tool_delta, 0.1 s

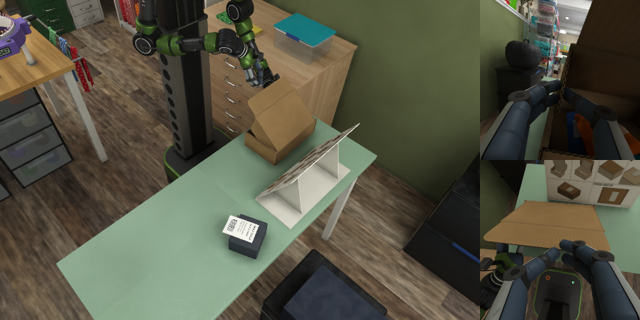R 104 920 1200, 45 84 -29, -53 0 -85, 0, tips 0 -9 145, 12 8 147, -12 9 147. L 278 1075 1277, 76 -3 -65, -65 -10 -75, 0, tips 0 10 145, 12 -6 147, -12 -8 146. Base. Camera 1204, 2 77 64, 100 -2 0

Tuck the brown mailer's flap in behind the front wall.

R521478518497489505499t500504500i500496500m500495500 L500500500t500495498i500506498m500504498 B500500500
